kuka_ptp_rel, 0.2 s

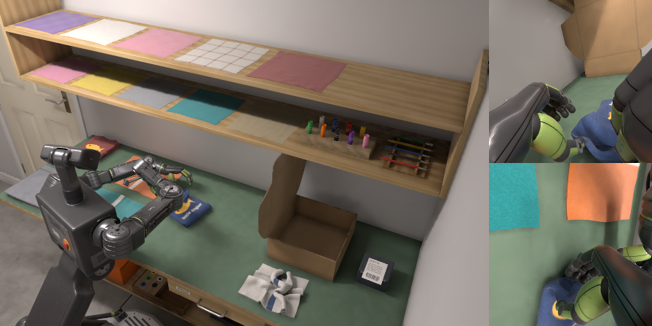R joints 83 -13 -92 70 58 -94 21, 460 100 66, 4 -67 -75, 61 61 -51, 40, tips 15 19 124, 21 74 126, 4 74 125, -13 75 122, -27 77 109. L joints 47 33 -42 68 116 -49 -44, 600 113 69, 3 -68 -74, -67 53 -52, 40, tips 15 -19 124, 21 -75 125, 4 -74 125, -13 -75 122, -28 -76 109. Torso joints 391. Base. Camera -408 -1224 1384, 60 55 -58, 68 -73 0

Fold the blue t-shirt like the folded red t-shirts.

R: PTP_REL {A1 -0.07, A2 2.84, A3 3.05, A4 4.34, A5 0.33, A6 1.62, A7 2.41}
R: GRIP(40.5)
L: PTP_REL {A1 3.63, A2 2.35, A3 -3.43, A4 3.02, A5 -4.87, A6 0.17, A7 6.27}
